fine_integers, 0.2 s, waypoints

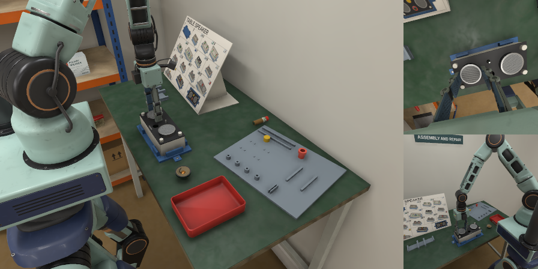R 300 303 87, 0 0 -100, 7 -100 0, 56. Base. Camera 119 -537 635, 31 72 -62, 91 -42 -3
29976,30335,8689,-31375,-1091,-5,5585,0,0,0

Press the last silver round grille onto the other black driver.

29967,30342,8701,-31356,-1138,-178,4698,-33,34,0
